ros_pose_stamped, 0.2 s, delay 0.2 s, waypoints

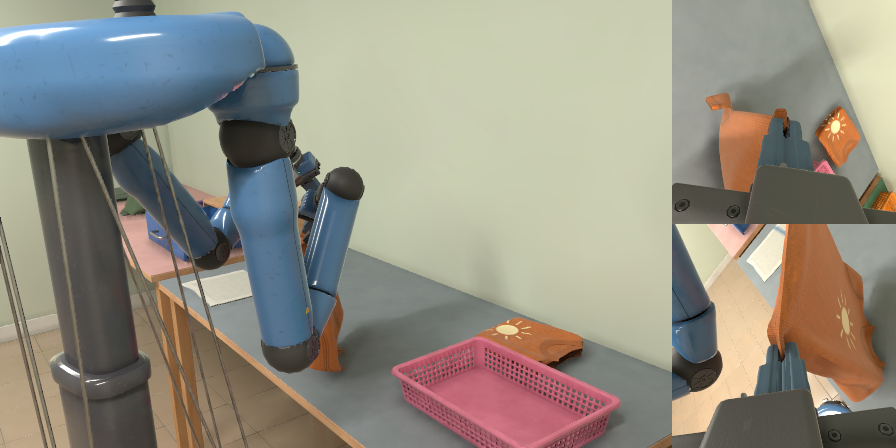R 409 25 381, 32 78 -54, 68 -58 -44, 4. L 632 205 384, 58 -16 -80, 43 -77 46, 4. Base. Camera -578 -999 759, 70 67 -25, 68 -73 -6
right_pose: {position: {x: 0.4089, y: 0.0254, z: 0.3808}, orientation: {x: -0.835, y: -0.273, z: -0.308, w: 0.365}}
right_gripper: {position: 0.0040}
left_pose: {position: {x: 0.6319, y: 0.2050, z: 0.3841}, orientation: {x: 0.904, y: 0.288, z: 0.266, w: 0.172}}
left_gripper: {position: 0.0042}
base: {forward: 0.0000, left: 0.0000, turn_left: 0.000}

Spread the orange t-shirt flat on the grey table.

right_pose: {position: {x: 0.3973, y: 0.0260, z: 0.3931}, orientation: {x: -0.819, y: -0.208, z: -0.280, w: 0.456}}
right_gripper: {position: 0.0000}
left_pose: {position: {x: 0.6343, y: 0.1800, z: 0.3973}, orientation: {x: 0.914, y: 0.232, z: 0.280, w: 0.178}}
left_gripper: {position: 0.0057}
